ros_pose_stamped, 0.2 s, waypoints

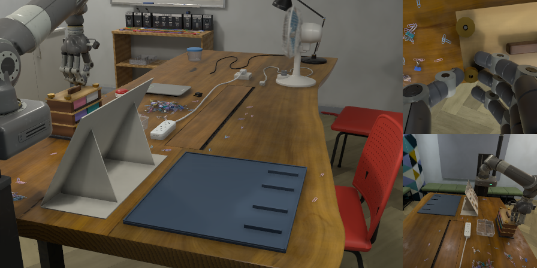R 756 217 178, 0 0 -100, -98 17 0, 19, tips 0 -21 177, 30 14 177, 0 22 178, -30 14 177. Base. Camera -765 -787 609, 89 30 -35, 32 -95 0
pose: {position: {x: 0.7560, y: 0.2171, z: 0.1776}, orientation: {x: 0.643, y: -0.766, z: 0.000, w: 0.002}}
gripper: {position: 0.0192}
thumb: {thumb_x: 0.0000, thumb_y: -0.0206, thumb_z: 0.1765}
index: {index_x: 0.0303, index_y: 0.0145, index_z: 0.1769}
middle: {middle_x: 0.0000, middle_y: 0.0219, middle_z: 0.1785}
ring: {ring_x: -0.0303, ring_y: 0.0138, ring_z: 0.1771}
base: {forward: 0.0000, left: 0.0000, turn_left: 0.000}

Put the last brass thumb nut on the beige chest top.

pose: {position: {x: 0.7549, y: 0.2178, z: 0.1754}, orientation: {x: 0.553, y: -0.833, z: 0.000, w: 0.002}}
gripper: {position: 0.0202}
thumb: {thumb_x: 0.0000, thumb_y: -0.0213, thumb_z: 0.1765}
index: {index_x: 0.0303, index_y: 0.0149, index_z: 0.1769}
middle: {middle_x: 0.0000, middle_y: 0.0219, middle_z: 0.1784}
ring: {ring_x: -0.0303, ring_y: 0.0134, ring_z: 0.1763}
base: {forward: 0.0000, left: 0.0001, turn_left: 0.000}
